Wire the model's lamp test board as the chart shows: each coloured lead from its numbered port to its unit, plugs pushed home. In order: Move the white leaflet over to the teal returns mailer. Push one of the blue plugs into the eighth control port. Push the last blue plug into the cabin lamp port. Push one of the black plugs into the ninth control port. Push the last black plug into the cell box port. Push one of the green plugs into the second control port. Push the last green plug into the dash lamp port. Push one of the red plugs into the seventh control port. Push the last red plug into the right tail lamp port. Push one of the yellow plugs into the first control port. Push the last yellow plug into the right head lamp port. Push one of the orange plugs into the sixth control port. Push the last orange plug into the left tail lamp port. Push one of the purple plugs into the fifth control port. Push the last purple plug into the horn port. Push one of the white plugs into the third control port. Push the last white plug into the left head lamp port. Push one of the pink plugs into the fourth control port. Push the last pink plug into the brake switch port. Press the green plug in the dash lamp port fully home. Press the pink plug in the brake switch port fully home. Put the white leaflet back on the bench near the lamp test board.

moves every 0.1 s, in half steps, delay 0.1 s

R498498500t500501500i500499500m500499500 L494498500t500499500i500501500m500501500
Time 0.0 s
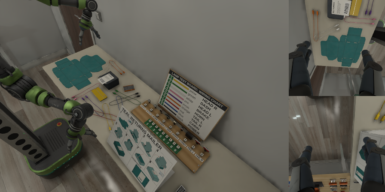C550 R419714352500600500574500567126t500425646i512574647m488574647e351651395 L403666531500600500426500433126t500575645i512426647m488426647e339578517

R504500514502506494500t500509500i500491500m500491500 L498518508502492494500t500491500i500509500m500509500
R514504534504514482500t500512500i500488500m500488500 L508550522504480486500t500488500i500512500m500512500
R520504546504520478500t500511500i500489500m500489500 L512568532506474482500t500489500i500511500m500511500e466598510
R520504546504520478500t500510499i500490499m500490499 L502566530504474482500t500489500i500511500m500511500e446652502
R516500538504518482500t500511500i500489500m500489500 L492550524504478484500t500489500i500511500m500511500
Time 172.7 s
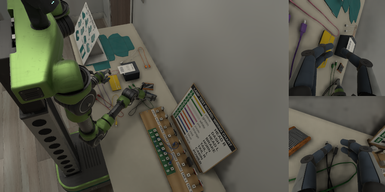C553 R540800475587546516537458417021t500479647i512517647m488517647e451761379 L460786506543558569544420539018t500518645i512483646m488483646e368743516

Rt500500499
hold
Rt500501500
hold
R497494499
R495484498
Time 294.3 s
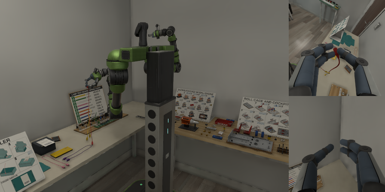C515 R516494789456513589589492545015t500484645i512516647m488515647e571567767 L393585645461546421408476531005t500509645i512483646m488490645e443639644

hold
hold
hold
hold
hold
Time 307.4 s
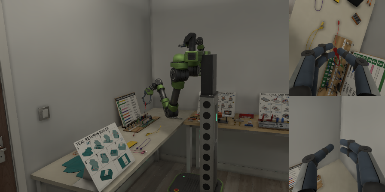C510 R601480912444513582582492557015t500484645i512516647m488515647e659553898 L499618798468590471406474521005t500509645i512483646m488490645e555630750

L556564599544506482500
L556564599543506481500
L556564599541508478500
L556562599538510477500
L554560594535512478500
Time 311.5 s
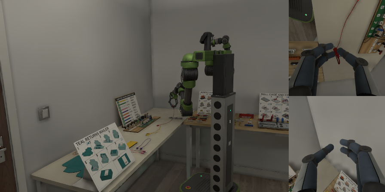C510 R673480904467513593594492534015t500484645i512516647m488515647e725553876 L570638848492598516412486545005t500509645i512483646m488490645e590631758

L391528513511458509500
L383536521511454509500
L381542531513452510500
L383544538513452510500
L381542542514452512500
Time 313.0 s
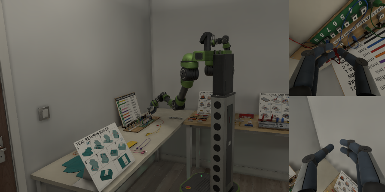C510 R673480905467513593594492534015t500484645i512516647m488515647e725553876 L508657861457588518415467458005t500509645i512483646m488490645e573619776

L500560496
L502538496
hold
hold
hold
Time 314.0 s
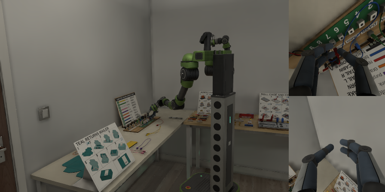C510 R673480905467513593594492534015t500484645i512516647m488515647e725553876 L507668861455588518417467455005t500509645i512483646m488490645e573619776

L498506499501502498500
L498512499
L501514498
L501516498
L502516496
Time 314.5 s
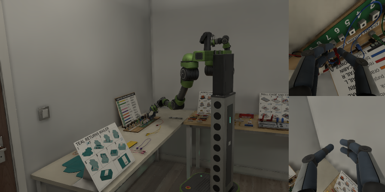C510 R673480905467513593594492534015t500484645i512516647m488515647e725553876 L507670861456588518417467455005t500509645i512483646m488490645e573619776

L499516497
L499516497
L498516495
L496516494
L499516493
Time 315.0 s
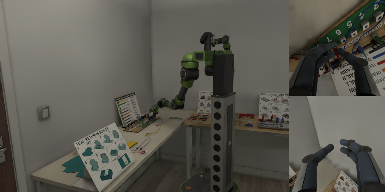C510 R673480904467513593594492534015t500484645i512516647m488515647e725553876 L507672861456588519417467455006t500509645i512483646m488490645e573618777

L500514494
L502514496
L501514498
L500514500
L498514499
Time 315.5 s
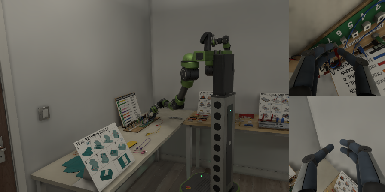C510 R673480904467513593594492534015t500484645i512516647m488515647e725553876 L507673861455588519417467455006t500510645i512483646m488491644e573618777

L494514498
L493514495
L496514494
L499512493
hold
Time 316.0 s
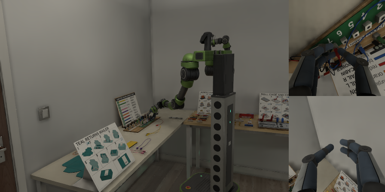C510 R673480904467513593594492534015t500484645i512516647m488515647e725553876 L507674861456588519417467455006t500510645i512483646m488492644e572618777

hold
L498510495
hold
hold
hold
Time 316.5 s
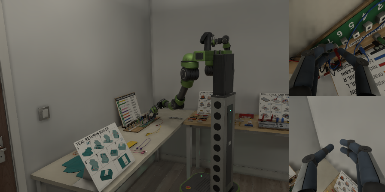C510 R673480904467513593594492534015t500484645i512516647m488515647e725553876 L507674861456588519417468455006t500510646i512483646m488492644e572618777

L500502496
L501496498
L501494498
hold
hold
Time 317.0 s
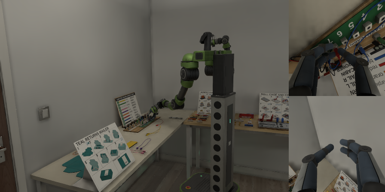C510 R673480905467513593594492534015t500484645i512516647m488515647e725553876 L507674861456588518417468455006t500511646i512483646m488491644e572618777

hold
Lt500505499i500501500m500494502
Lt500508499m500491503
Lt500509499m500490503
Lt500506500i500501500
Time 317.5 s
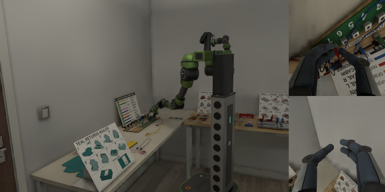C510 R673480904467513593594492534015t500484645i512516647m488515647e725553876 L507674861456588518417468455011t500514645i512483646m488488645e573618777

Lt500501500
Lt500498501
Lm500500501
L502492496
L504482495m500501500
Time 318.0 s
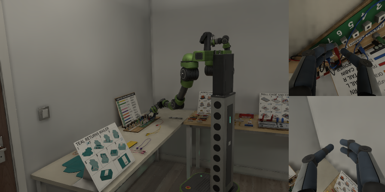C510 R673480905467513593594492534015t500484645i512516647m488515647e725553876 L507674861456588518417467455017t500518645i512484646m488482647e573618777

L509464493m500501500
L516446492m500502499
L524422488
L528406479498500499500
L521416444487498490500
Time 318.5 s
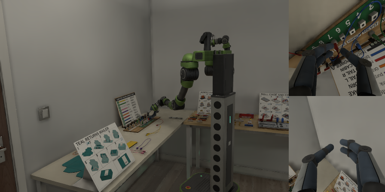C510 R673480905467513593594492534015t500484645i512516647m488515647e725553876 L509667861456588519417468455016t500517646i512484646m488484647e574620775

L506436407475498483500
L493462376464500477500
L484478361459504474500
L477486356457508474500
L473490355457512474500
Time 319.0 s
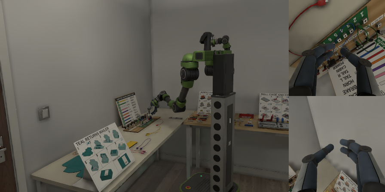C510 R673480905467513593594492534015t500484645i512516647m488515647e725553876 L511655844465594505413470460016t500517646i512484646m488484647e574624768

L473492357457514474500
L473492355457514474500
L473492355459514474500
L475490356459516474500
L477490356459516474500
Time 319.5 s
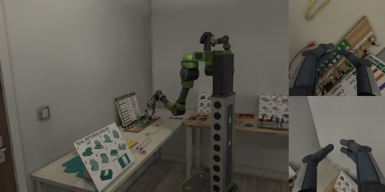C510 R673480904467513593594492534015t500484645i512516647m488515647e725553876 L506653815482596480406477476016t500517646i512484646m488484647e571629758

L479488357459516474500
L482486356459514472500
L482484354459514472500
L482480356460514471500
L483480357461514469500
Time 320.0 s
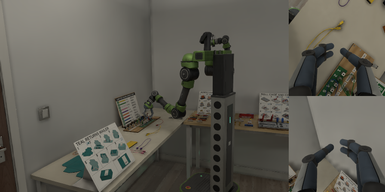C510 R673480904467513593594492534015t500484645i512516647m488515647e725553876 L503651787496589456401491491016t500517646i512484646m488484647e571632748

L483478357462514467500
L483478357462512467500
L481476358463512465500
L479474357463510465500
L476474358465510464500
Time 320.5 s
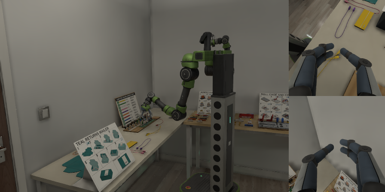C510 R673480904467513593594492534015t500484645i512516647m488515647e725553876 L500646759509575434401512499016t500517646i512484646m488484647e571634741

L475474357465508464500
L472476359465508464500
L473476366467506465500
L480484401477504473500
L490490442
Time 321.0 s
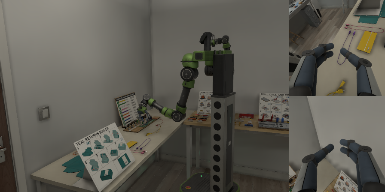C510 R673480904467513593594492534015t500484645i512516647m488515647e725553876 L495641731521553418407536499016t500517646i512484646m488484647e569635735

hold
hold
hold
hold
L499500497
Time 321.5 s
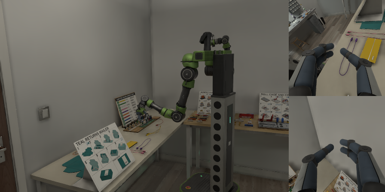C510 R673480905467513593594492534015t500484645i512516647m488515647e725553876 L494639724524547415409542498016t500517646i512484646m488484647e568635734

hold
hold
L499502497
hold
hold
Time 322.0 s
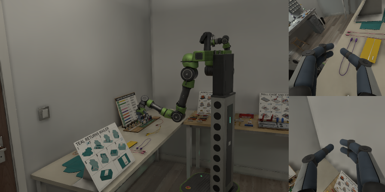C510 R673480904467513593594492534015t500484645i512516647m488515647e725553876 L494639724524547415409542498016t500517646i512484646m488484647e568635734

hold
hold
B500500494
B501501484
B502501471
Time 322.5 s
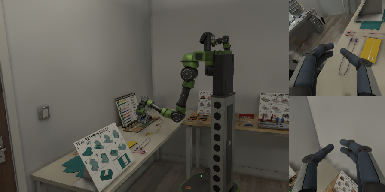C510 R674480904467513594594492534015t500484645i512516647m488515647e725553876 L494640724524547415409542498016t500517646i512484646m488484647e568635734

B502501460
B502501450
B503502440
B503502432
B503502425
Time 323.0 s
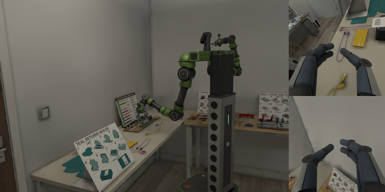C510 R695480898482513597598492519015t500484645i512516647m488515647e742553862 L490640747511547412410542512016t500517646i512484646m488484647e565635745

B504503421
B504503418
B504503417
L499500497 B504502417
B504502419
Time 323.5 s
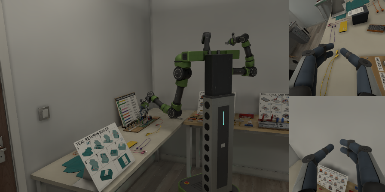C510 R731480878509513599599492492015t500484645i512516647m488515647e766553830 L493640790486547413417542536016t500517646i512484646m488484647e564635767

B504502424
B503502431
B503502439
B502502448
B502502458
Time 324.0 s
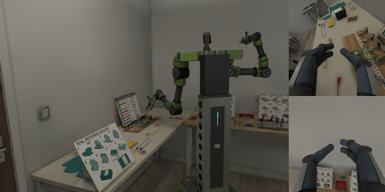C510 R759480851535513593594492466015t500484645i512516647m488515647e780553796 L506640827464547419429542556016t500517646i512484646m488484647e569635787

B501501469
B501500481
hold
hold
hold
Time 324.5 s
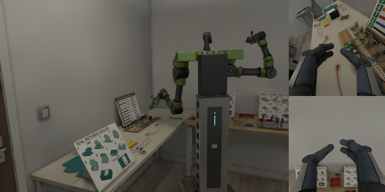C510 R767480839544513589590492457015t500484645i512516647m488515647e783553782 L513640840456547423435542563016t500517646i512484646m488484647e572635794

hold
hold
hold
hold
hold
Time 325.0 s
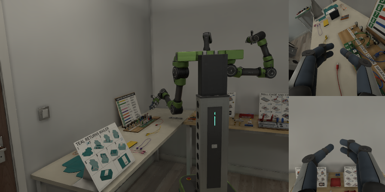C510 R767480839544513589590492457015t500484645i512516647m488515647e783553782 L513640840456547423435542563016t500517646i512484646m488484647e572635794

hold
hold
hold
hold
hold
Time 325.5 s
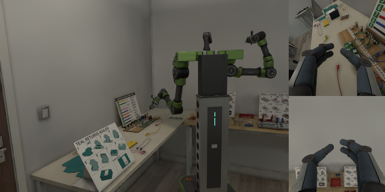C510 R767480839543513589590492457015t500484645i512516647m488515647e783553782 L513640840456547423435542563016t500517646i512484646m488484647e572635794

L521534491501516498500t500501500i500498500m500499500
L541568485502530496500
L558604481501544498500
L561618484500548500500
L566618493499550502500
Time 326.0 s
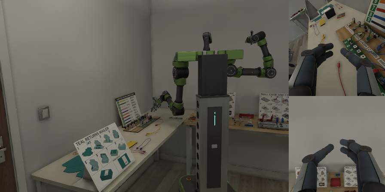C510 R767480839544513589590492457015t500484645i512516647m488515647e783553782 L517648839448548429443543570018t500518646i512483646m488483647e576637785

L569612500499548502500
L547602491500534500500
L518588477
L497560475
hold
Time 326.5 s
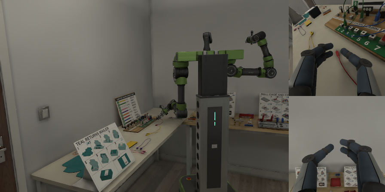C510 R767480839544513589590492457015t500484645i512516647m488515647e783553782 L528669838430546446464543583018t500518646i512482646m488483647e579638768

L497512492
hold
hold
hold
hold
hold
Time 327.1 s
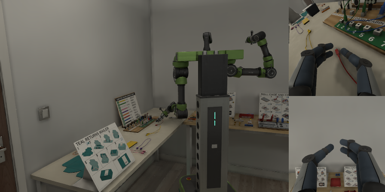C510 R767480839543513589590492457015t500484645i512516647m488515647e783553782 L527673836430547446465543583018t500518646i512482646m488483647e580638765

L490518492
L483532484
L479540476
L480534475
L487526479
L492520488
